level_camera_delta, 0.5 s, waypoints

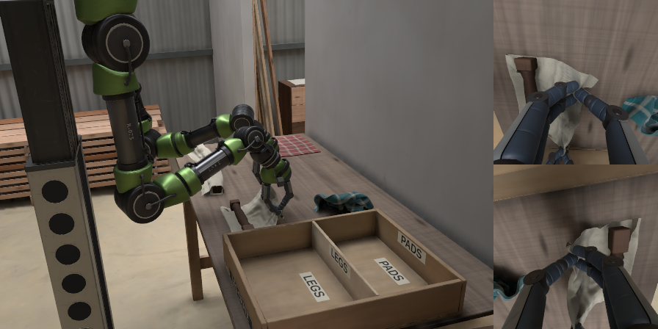R 66 599 1226, 2 100 0, -98 2 -21, 0, tips 0 -7 146, 12 5 148, -12 6 147. L 41 588 1405, 0 100 1, 97 0 22, 0, tips 0 7 146, 12 -4 147, -12 -4 147. Base. Camera 685, -2 35 94, 100 4 0

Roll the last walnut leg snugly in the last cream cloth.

R522533504500502501500t500508497i500493497m500493497 L524540506500501501500t500492497i500507497m500507497 B500500500
